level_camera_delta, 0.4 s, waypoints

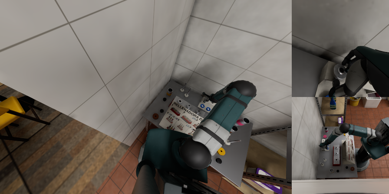R 619 872 481, -10 99 11, 82 2 57, 30, tips 16 16 107, 16 78 108, 6 43 74. Base. Camera 931, 0 86 51, 100 0 0

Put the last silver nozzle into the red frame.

R500500500500500500493t501505499i501495500m500500500 B500500500
